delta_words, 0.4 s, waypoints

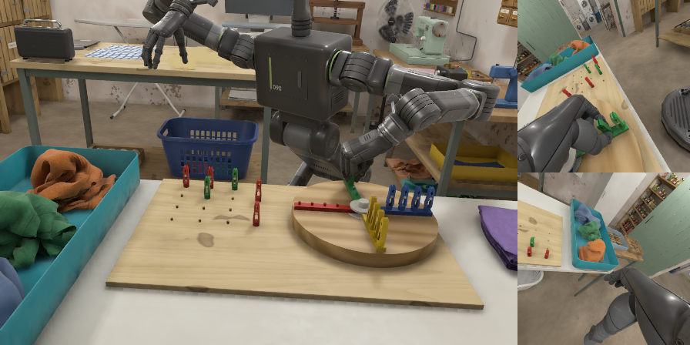R -244 236 1236, 0 100 0, -62 0 -78, 96, tips 15 -12 123, 21 106 124, 4 106 125, -13 107 122, -28 104 102. L 244 435 933, -2 98 18, 100 2 4, 0, tips 16 -35 124, 16 -55 125, 6 -45 63, -10 -43 56, -22 -41 51. Base. Camera 510, 2 42 91, 100 -4 0

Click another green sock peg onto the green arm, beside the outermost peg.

R near 1 tipaway 0 L right 2 up 1 cw 1 tipright 1 close 1t500488496i502512496m500500500r500500500l500500500 B500500500
